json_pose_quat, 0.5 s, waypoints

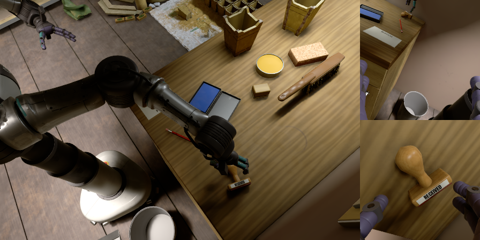R 262 -553 73, 5 -29 -96, 41 -87 28, 56, tips 0 -34 96, 8 33 97, -8 33 97. L 301 105 155, -19 -96 -19, -94 12 33, 83, tips 0 50 96, 8 -49 97, -8 -49 97. Camera 105 -571 628, 32 33 -89, 57 -82 -10
{"right": {"position": [0.262, -0.553, 0.073], "rotation": [0.147, 0.967, 0.210, -0.006], "gripper": 0.056, "thumb": [0.000, -0.034, 0.096], "index": [0.008, 0.033, 0.097], "middle": [-0.008, 0.033, 0.097]}, "left": {"position": [0.301, 0.105, 0.155], "rotation": [0.554, 0.584, -0.503, 0.314], "gripper": 0.083, "thumb": [0.000, 0.050, 0.096], "index": [0.008, -0.049, 0.097], "middle": [-0.008, -0.049, 0.097]}}

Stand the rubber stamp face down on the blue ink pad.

{"right": {"position": [0.286, -0.540, 0.064], "rotation": [0.121, 0.878, 0.412, -0.212], "gripper": 0.057, "index": [0.008, 0.034, 0.097], "middle": [-0.008, 0.034, 0.097]}}
